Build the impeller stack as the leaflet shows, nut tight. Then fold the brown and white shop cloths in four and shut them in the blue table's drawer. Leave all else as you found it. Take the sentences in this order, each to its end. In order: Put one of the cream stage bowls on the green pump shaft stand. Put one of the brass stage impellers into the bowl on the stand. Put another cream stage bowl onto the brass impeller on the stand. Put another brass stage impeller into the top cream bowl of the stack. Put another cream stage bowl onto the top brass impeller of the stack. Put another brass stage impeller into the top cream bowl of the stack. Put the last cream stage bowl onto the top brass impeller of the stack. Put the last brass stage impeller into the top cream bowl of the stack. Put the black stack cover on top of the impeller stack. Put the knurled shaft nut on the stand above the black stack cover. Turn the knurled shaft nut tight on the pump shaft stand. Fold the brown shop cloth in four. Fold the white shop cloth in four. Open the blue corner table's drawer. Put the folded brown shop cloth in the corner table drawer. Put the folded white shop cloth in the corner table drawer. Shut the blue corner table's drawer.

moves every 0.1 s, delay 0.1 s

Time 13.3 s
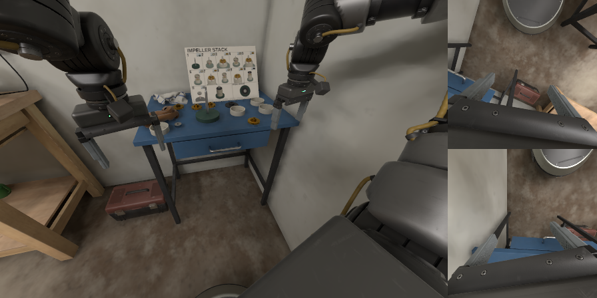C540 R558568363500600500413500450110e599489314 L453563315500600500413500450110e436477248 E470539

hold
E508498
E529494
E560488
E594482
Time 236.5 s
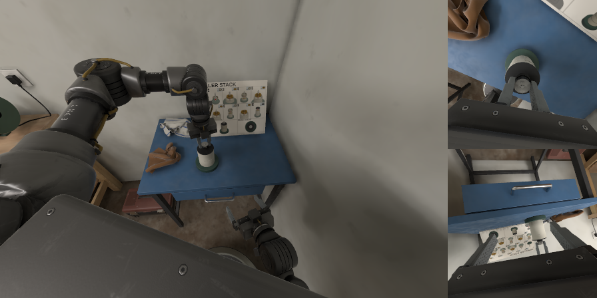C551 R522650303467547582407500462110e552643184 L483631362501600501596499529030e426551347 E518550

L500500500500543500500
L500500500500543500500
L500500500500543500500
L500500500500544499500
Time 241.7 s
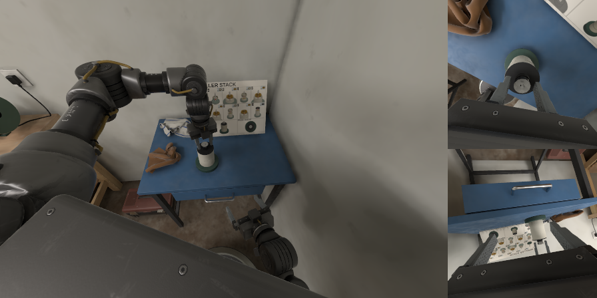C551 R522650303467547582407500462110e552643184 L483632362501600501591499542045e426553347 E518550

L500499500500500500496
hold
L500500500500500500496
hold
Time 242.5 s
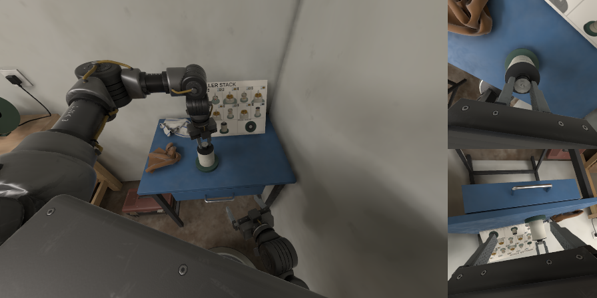C551 R522650303467547582407500462110e552643184 L483632361501600501591499542031e426553347 E518550

L500500501500500500496
hold
L500500500
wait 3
L500500500500509500500
L500500500500525500500
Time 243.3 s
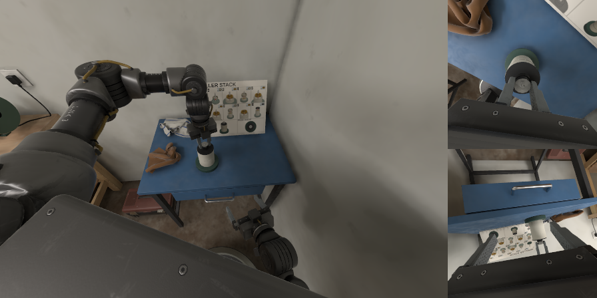C551 R522650303467547582407500462110e552643184 L483632361501600501591499542030e426553347 E518550

L500500500500538500500
L500500500500542500500
L500500500500543500500
L500500500500543500500
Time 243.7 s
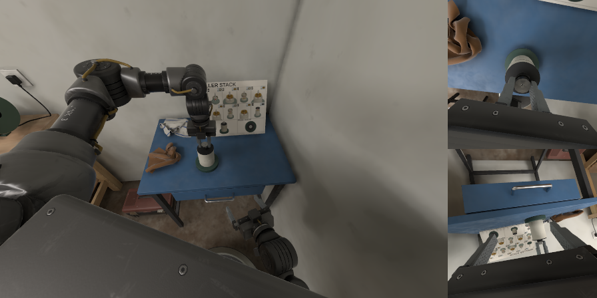C551 R522650303467547582407500462110e552643184 L483632361501600500600499493030e426552347 E518550

L500500500500544500500
L500500500500544500500
L500500500500543500500
L500500500500485500500
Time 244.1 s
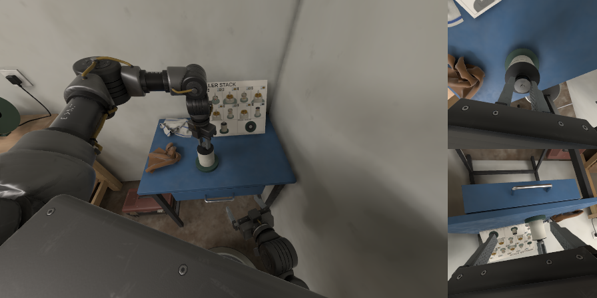C551 R522650303467547582407500462110e552643184 L483632361501600499578499438031e426550347 E518550

hold
hold
hold
hold
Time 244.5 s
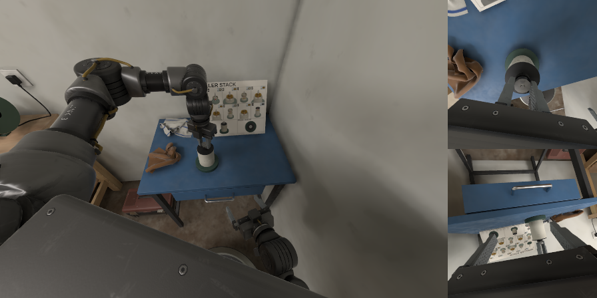C551 R522650303467547582407500462110e552643184 L483632361501600500589499454031e426551347 E518550

L500500500500500500517
hold
hold
hold
hold
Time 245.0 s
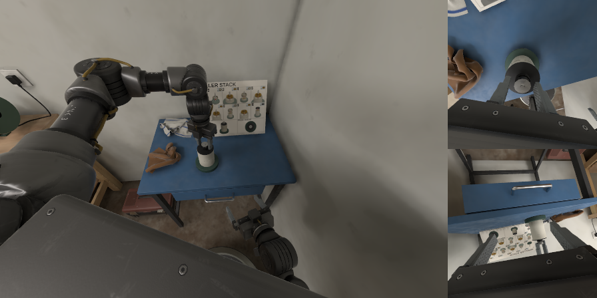C551 R522650303467547582407500462110e552643184 L483632361501600500589499454048e426551347 E518550

hold
L500500500500488500500
L500500500500465500500
L500500500500448500500
L501500500500441500500
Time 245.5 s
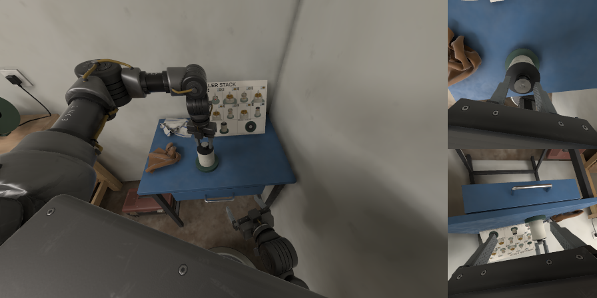C551 R522650303467547582407500462110e552643184 L483632361501600500600499493048e426553347 E518550

L501499500500440500500
L501499500500451500500
L500499500500474500500
L500500500
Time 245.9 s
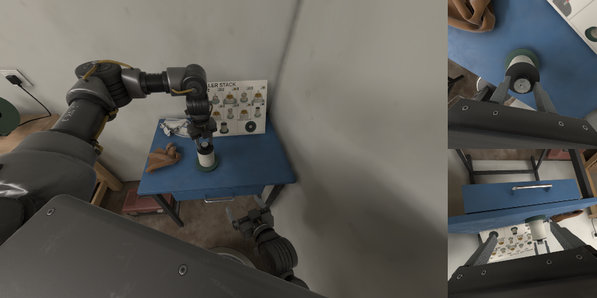C551 R522650303467547582407500462110e552643184 L483632362501600500585499552048e426553347 E518550

hold
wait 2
L500500500500500500496
hold
hold
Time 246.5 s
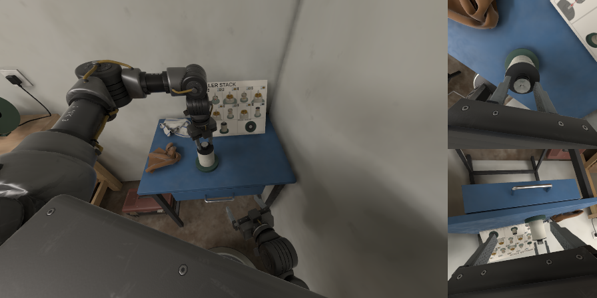C551 R522650303467547582407500462110e552643184 L483632362501600500584499555048e426553347 E518550

L500500500500500500496
L500500500500500500496
L500500499500500500496
L500500499500500500496
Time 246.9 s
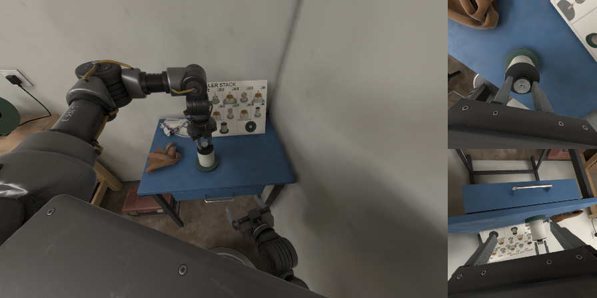C551 R522650303467547582407500462110e552643184 L483632362501600500584499555037e426553347 E518550

L500500500500501500496
L500499500500501500496
L500499500500500500496
L500500500500500500496
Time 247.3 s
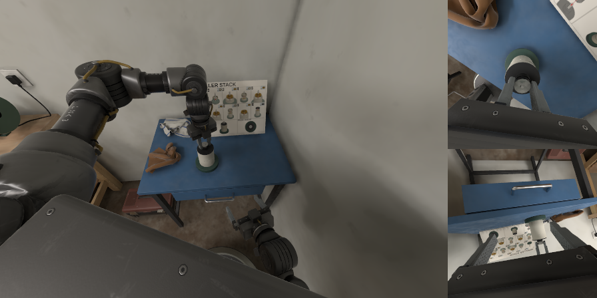C551 R522650303467547582407500462110e552643184 L483632361501600500584499554031e426553347 E518550

hold
L500500500500500500496
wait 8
L500500500500502500500
L500500500500506500500
L500500500500510500500
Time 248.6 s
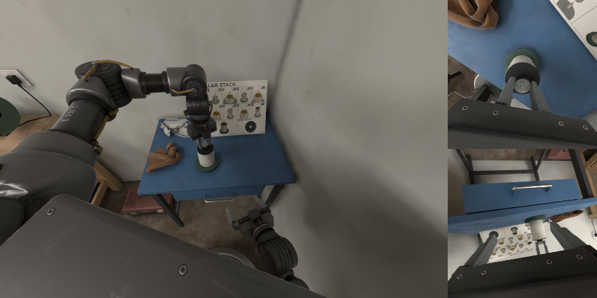C551 R522650303467547582407500462110e552643184 L483632362501600500585499553031e426553347 E518550

L500500500500512500500
L500500500500498500500
hold
hold
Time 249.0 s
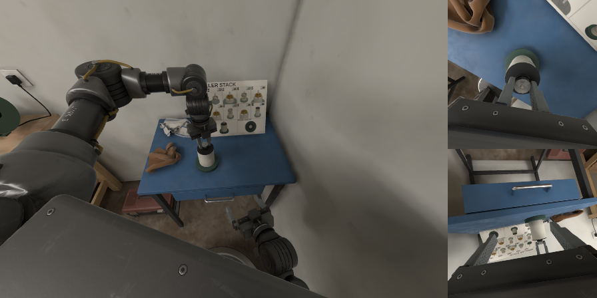C551 R522650303467547582407500462110e552643184 L483632362501600500588499548031e426552347 E518550

hold
hold
L500500500500500500517
hold
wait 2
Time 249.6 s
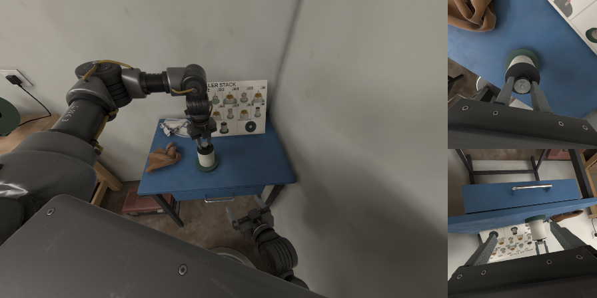C551 R522650303467547582407500462110e552643184 L483632362501600500587499549042e426553347 E518550

hold
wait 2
L500500500500488500500
L500500500500465500500
L500500500500447500500
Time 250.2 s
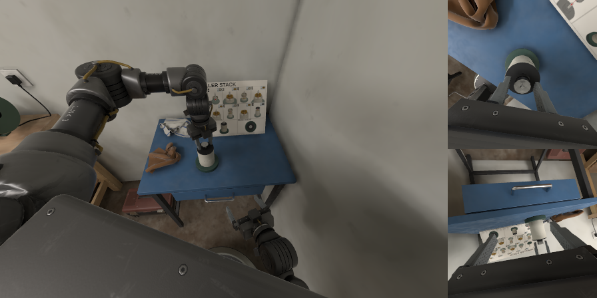C551 R522650303467547582407500462110e552643184 L483632362501600500581499559047e426553347 E518550

L501499499500441500500
L501499499499440500500
L501500500499451500500
L500500501500474500500
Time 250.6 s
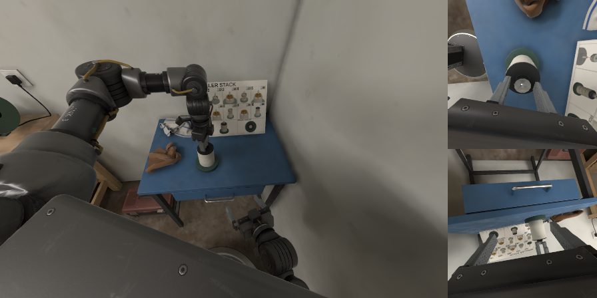C551 R522650303467547582407500462110e552643184 L483632361501600500514500599047e426552347 E518550

L499500500
L499500499500499500500
L500500499
hold
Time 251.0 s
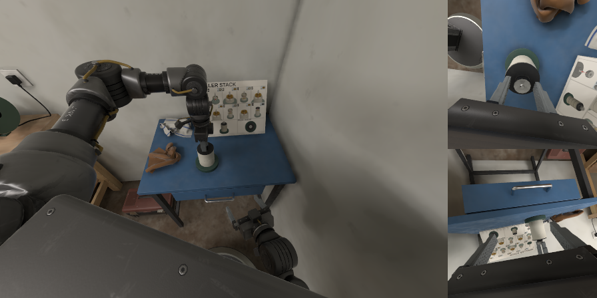C551 R522650303467547582407500462110e552643184 L483632361501600500500500600047e426553347 E518550

hold
L500500500500500500460
L500500500500500500460
L500500500500500500460
L500500500500500500469
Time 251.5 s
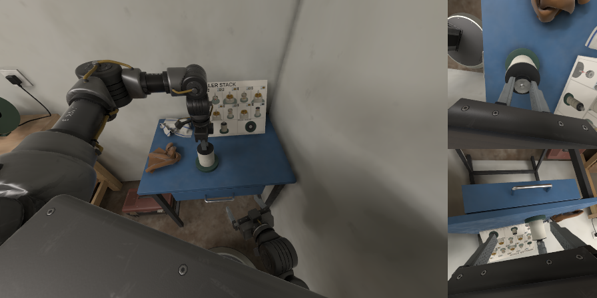C551 R522650303467547582407500462110e552643184 L483632361501600500500500600030e426553347 E518550

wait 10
L500500500500503500500
L500500500500507500500
L500500500500511500500
L500500500500512500500
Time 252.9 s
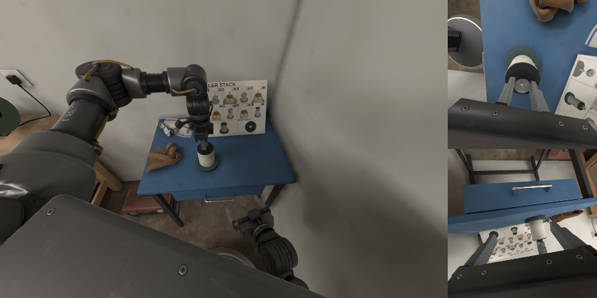C551 R522650303467547582407500462110e552643184 L483632362501600500504500600030e426553347 E518550

L500500500500513500500
L500500500500513500500
L500500500500496500500
hold
